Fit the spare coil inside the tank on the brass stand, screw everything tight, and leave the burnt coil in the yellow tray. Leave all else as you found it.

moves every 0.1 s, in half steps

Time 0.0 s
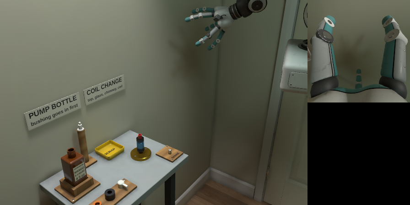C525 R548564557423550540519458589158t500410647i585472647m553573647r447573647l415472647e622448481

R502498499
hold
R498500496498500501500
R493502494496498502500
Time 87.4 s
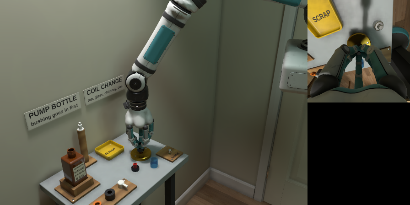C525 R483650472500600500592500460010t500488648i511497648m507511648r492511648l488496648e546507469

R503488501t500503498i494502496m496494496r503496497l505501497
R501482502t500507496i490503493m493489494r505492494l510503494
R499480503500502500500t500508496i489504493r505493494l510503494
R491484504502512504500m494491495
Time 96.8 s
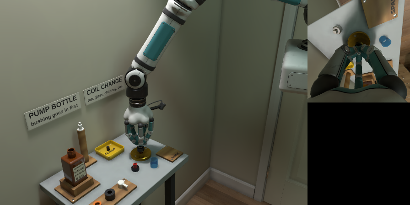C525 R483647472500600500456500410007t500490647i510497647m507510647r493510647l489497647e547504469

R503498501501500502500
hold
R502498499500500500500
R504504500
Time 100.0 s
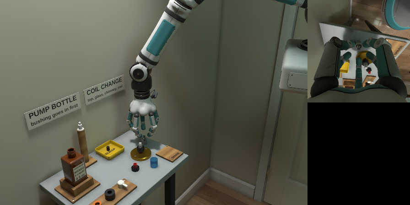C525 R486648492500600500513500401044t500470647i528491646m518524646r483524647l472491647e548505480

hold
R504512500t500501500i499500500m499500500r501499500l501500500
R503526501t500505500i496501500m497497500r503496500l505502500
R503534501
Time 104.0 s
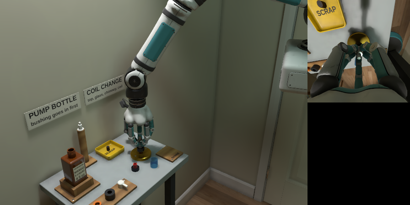C525 R483648472501600500596500473017t500484647i516495646m510514646r491513647l485495647e547505469

R503508501
hold
hold
R503500503500544500500t500511494i488505493m493487492r509485490l516504491
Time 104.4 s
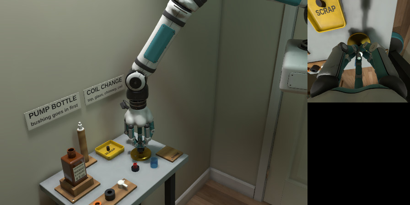C525 R483649472500600500596500473017t500485647i516495646m510515646r490513647l485496647e546506469

R503500503500588500500t500512493i486505492m492486491r511484489l518504489
R503498501500604500500i486506492r511483488
R503498501500606500500m491486491
R503498501500604500500r510483489
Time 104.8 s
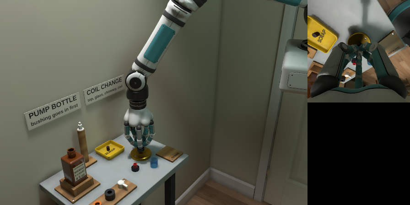C525 R483649472500600500554500416016t500485646i516495646m510514646r491513647l485496647e546506469

R503498501500604500500
R503498501500604500500
R503498501500604500500
R503498501500604500500
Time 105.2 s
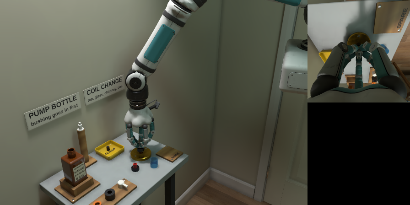C525 R483649472500600500478500402016t500485646i516495646m510514646r491513647l486495647e546506469

R503498501498604501500
R503498501498604501500
R503498501500606500500
R502498499500606500500
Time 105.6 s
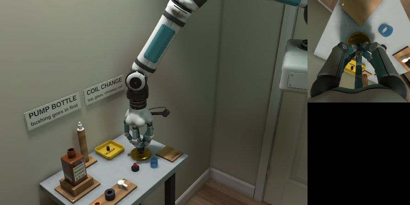C525 R483649473500600500415500448016t500485647i516495646m510514646r491513647l486495647e546506469

R500498500500604500500
R501498502500604500500
R501498502500604500500
R500498500500604500500
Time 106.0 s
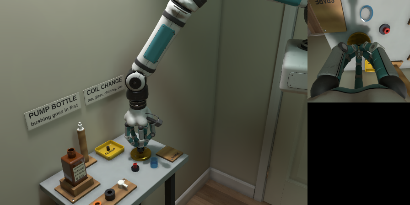C525 R483649472501600500403501524016t500484647i516494646m510514646r491513647l486495647e546506469

R500498500501604502500
R501498502501604502500
R501498502499604503500
R501498502499604503500i486508491r509484489
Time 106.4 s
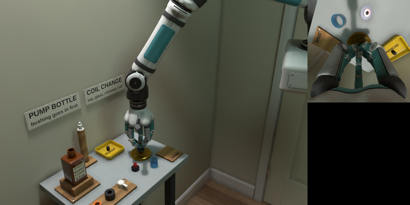C525 R483649472500600500449500586016t500484647i516494646m510514646r491513647l485495647e546506469

R501498502500606500500
R499498503500606500500
R499498503500604500500
R501498502500604500500
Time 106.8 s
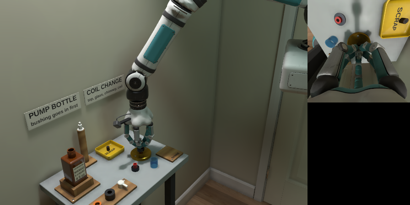C525 R483649472500600500526500597016t500484647i515495646m510514646r490512647l485495647e546506469

R501498502501604502500
R501498502501604502500
R502498504500604500500
R502498504500604500500
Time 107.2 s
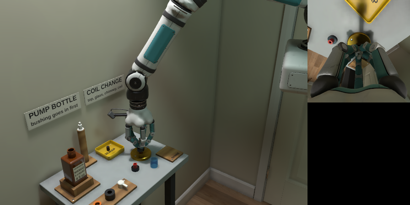C525 R483649472500600500587500550016t500484647i515495646m510514646r490512647l485495647e546506469

R502498504500578500500t499513493i487507492r510484489l518505489
R502498504500534500500
hold
hold
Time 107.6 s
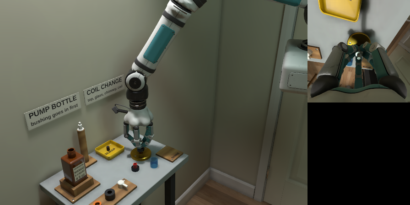C525 R483649472500600499599500517017t500484647i515495646m510514646r490513647l485495647e546506469

Rt499509496i491504495m494490494r508488493l513504493
Rt500503499i497501499m498497499r502496498l504501498
Rt500499500i501500500m500501500r500501500l499500500
R503498501500492500500
R503498501501456502500t500499499m501500499r500500499l500500499
R503498501501416502500i501500499m501500499r500500499l500500499
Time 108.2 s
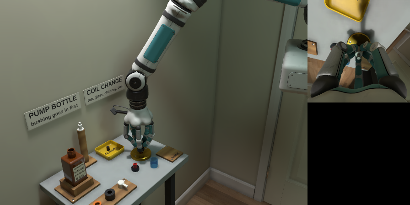C525 R483649472500600500592500539021t500482647i517495646m510516646r488514648l483494647e546506469

R503498501500398500500t500497500i503499500m503502500r499502500l497499500
R503498503500396500500t500495500i505498500m503504500r498505499l494498499
R503498503500396500500i505498501
R503498501500396500500i503499501m501502501r499503500l497499500
